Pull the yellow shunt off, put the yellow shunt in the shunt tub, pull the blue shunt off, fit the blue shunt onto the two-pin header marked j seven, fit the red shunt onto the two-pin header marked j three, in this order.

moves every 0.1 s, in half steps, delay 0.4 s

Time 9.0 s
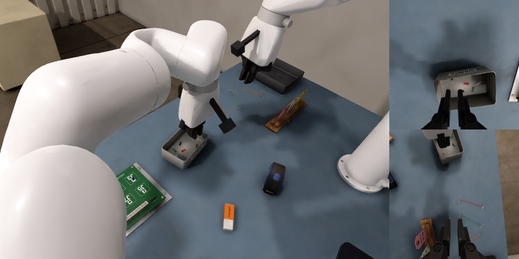C546 R549604404483598488439500579012e638501355 L510622365500600500431500428012e479542262

L409502428
L411506432
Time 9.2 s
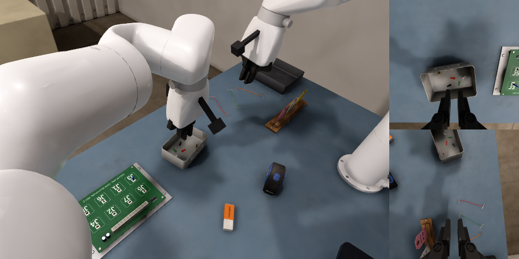C546 R549604404483598488439500579012e638501355 L499620356500600500431500428012e474540254

L433526447
L458546466
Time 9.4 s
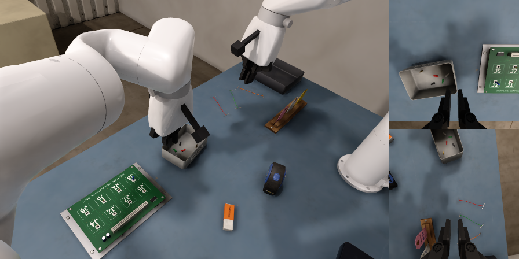C546 R549604404483598488439500579012e638501355 L490620349500600500431500428012e471539245

L481548483
L492534494
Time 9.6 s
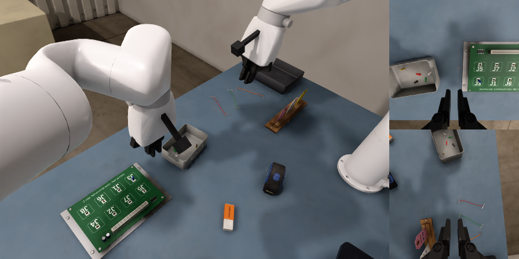C546 R549604404483598488439500579012e638501355 L482620343500600501431500428012e469538237

L502520500
hold
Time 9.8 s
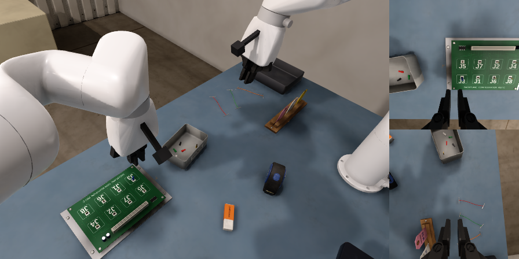C546 R549604404483598488439500579012e638501355 L476625338500600500430500428012e467540234

hold
hold
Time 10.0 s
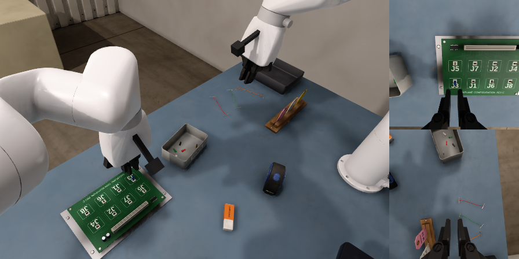C546 R549604404483598488439500579012e638501355 L475629337500600500431500428012e466541234

hold
hold
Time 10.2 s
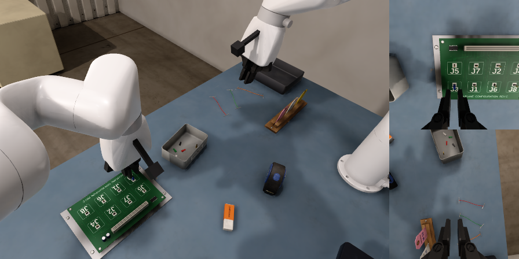C546 R549604404483598488439500579012e638501355 L474630337500600500431500428012e466541234

hold
L500504500
L500508500
L500512498
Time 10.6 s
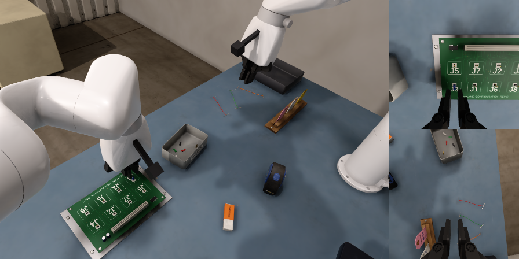C546 R549604404483598488439500579012e638501355 L474630337500600500431500428012e466541234

L500512500
L500510500
L500506500
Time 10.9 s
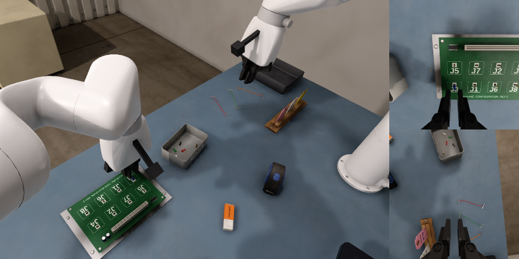C546 R549604404483598488439500579012e638501355 L474630337500600500431500428012e466542234

hold
L500502500
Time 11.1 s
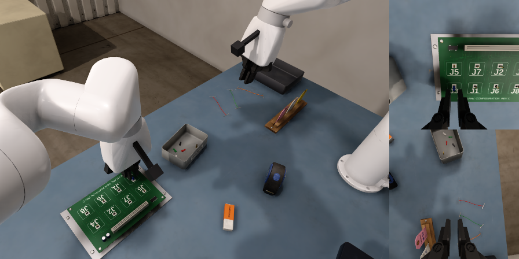C546 R549604404483598488439500579012e638501355 L474632337500600500431500428012e466542234

hold
L500500500500500500488
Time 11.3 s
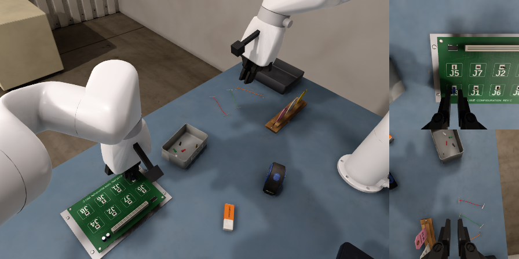C546 R549604404483598488439500579012e638501355 L474632337500600500431500428012e466542235

L500500500
hold
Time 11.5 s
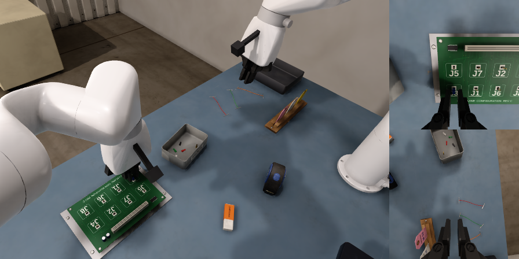C546 R549604404483598488439500579012e638501355 L474633337500600500431500428012e466542235

hold
hold
hold
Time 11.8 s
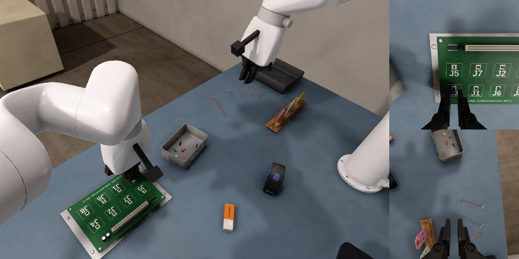C546 R549604404483598488439500579012e638501355 L474633337500600500431500428008e466542235

hold
hold
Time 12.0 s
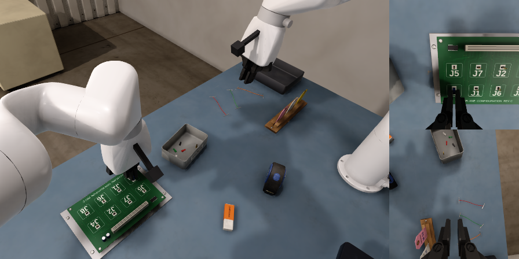C546 R549604404483598488439500579012e638501355 L474633337500600500431500428004e466542235

hold
hold
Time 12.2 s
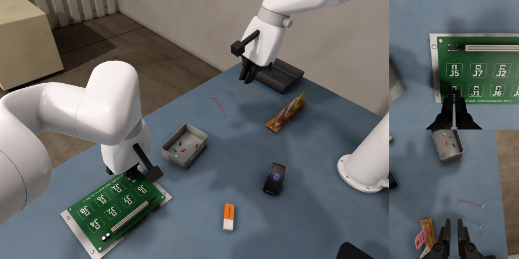C546 R549604404483598488439500579012e638501355 L474633337500600500431500428004e466542235

R487504489 L500496500
R471508473 L500492500
R452514450 L500482500
R439518439 L500474498
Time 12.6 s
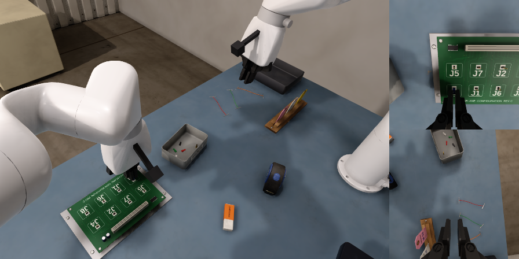C546 R549604404483598488439500580012e638501355 L474633337500600500431500428004e466542235

R428520427 L500470492
R428522427 L501476478
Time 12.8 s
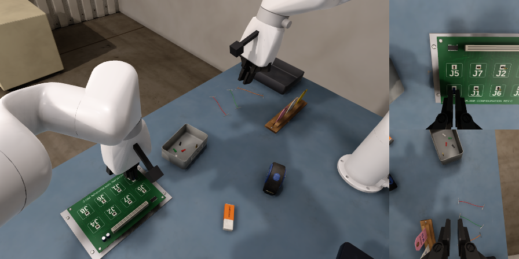C546 R545605400484598488439500579012e637501355 L474632337500600500431500428004e466542234

R428520427 L502486454
R430522427 L503496434
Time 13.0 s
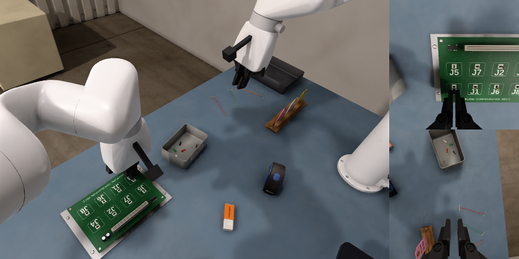C546 R538607393484598488439500579012e633501355 L474629337500600500431500428004e466541234

R428520427 L501510436
R431522429 L500516456
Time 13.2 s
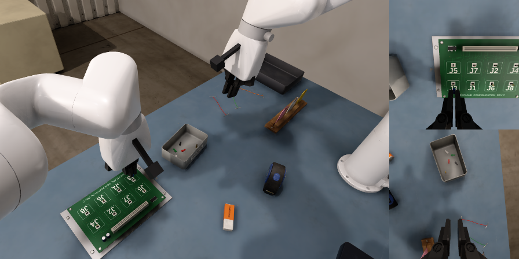C546 R531609386484598488439500579012e628501355 L474626334500600500431500428004e467540232

R429524431 L503520476
R437532437 L500518490
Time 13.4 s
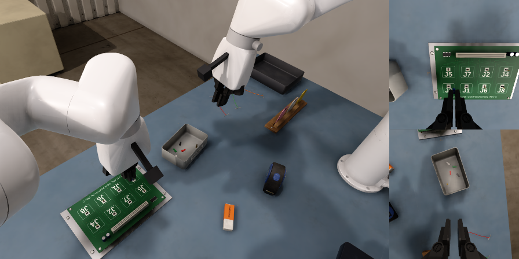C546 R524611378484598488439500579012e622502355 L474626326500600500431500428004e467538225

R456544458
R479554477 L500504500
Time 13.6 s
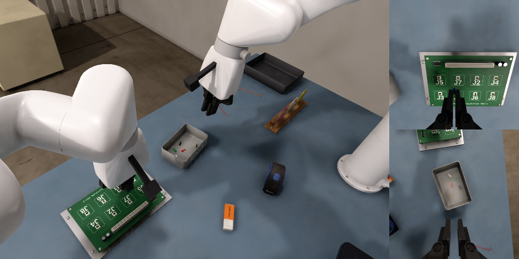C546 R518613373484598488439500579012e616503355 L475628323500600500430500428004e467537221

R494546494
R500530498
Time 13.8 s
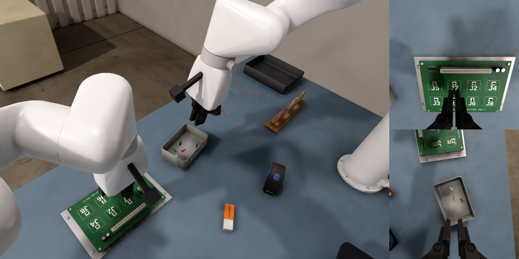C546 R510617365484598488439500579012e610505354 L475630322500600500431500428004e467538220

hold
R504506502
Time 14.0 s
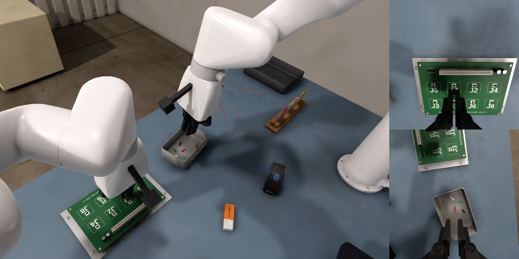C546 R508622363484598488439500580012e605507354 L475630322500600500431500428004e467538220

hold
R500500502
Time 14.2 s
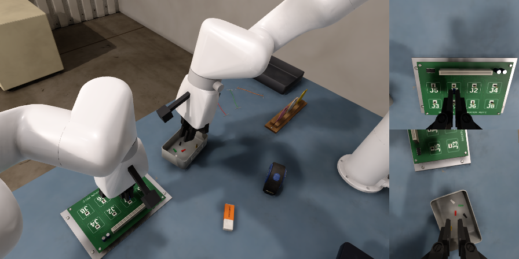C546 R508625363484598488439500579012e603507354 L475630322500600500431500428004e467538220

hold
hold
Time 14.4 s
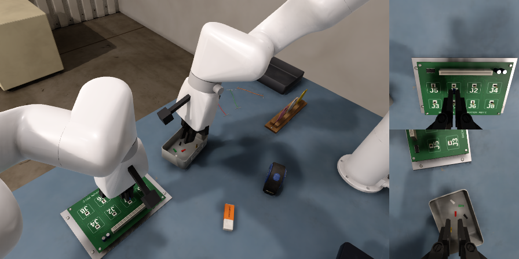C546 R508626363484598488439500579012e602508354 L475630322500600500431500428004e467538220

L500502502
L500504502
L500506502
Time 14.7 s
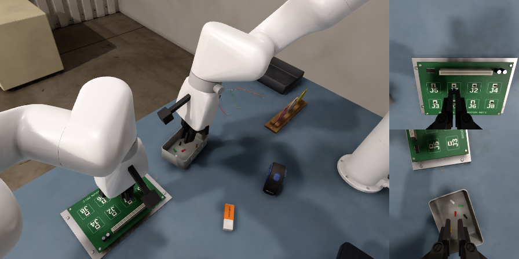C546 R508626363484598488439500579012e602508354 L475630322500600500431500428004e467538220

L498508500
L498510500
L498510498
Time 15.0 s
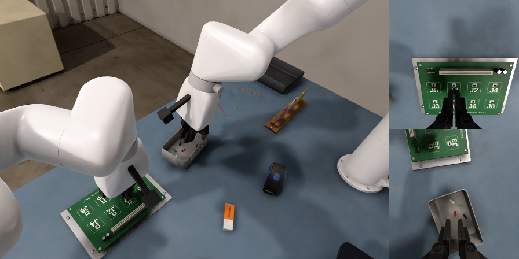C546 R508626363484598488439500579012e602508354 L475631322500600500431500428004e467538221

L500512498
hold
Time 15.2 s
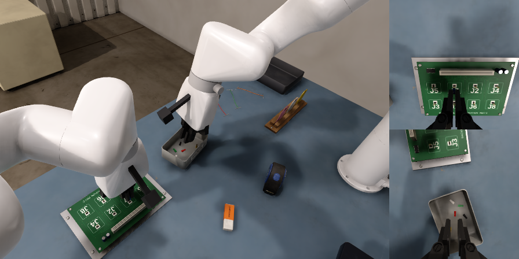C546 R508626363484598488439500579012e602508354 L475631322500600500431500428004e467538221

hold
L500506498
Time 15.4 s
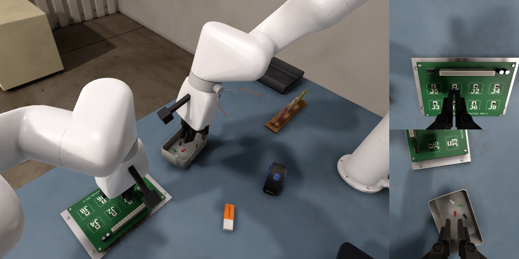C546 R508626363483598488439500579012e602508354 L475631322500600500430500428004e467538221

L500500496
L500494496
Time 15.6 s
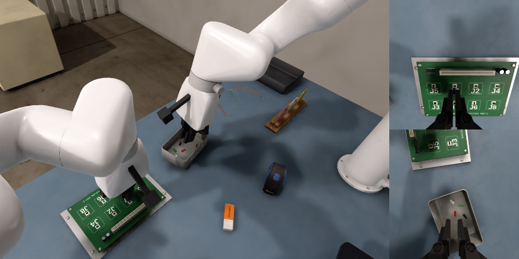C546 R508626363483598488439500579012e602508354 L475631322500600500431500428004e467538221

L500488498
L502492500
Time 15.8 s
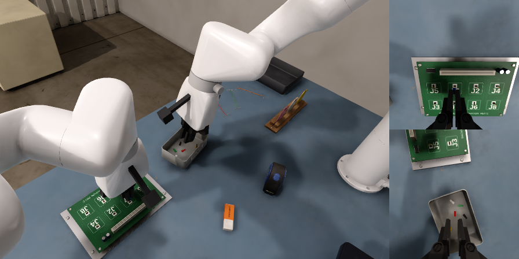C546 R508626363483598488439500579012e602508354 L475631322500600500431500428004e467538221

L500500500
L500504500
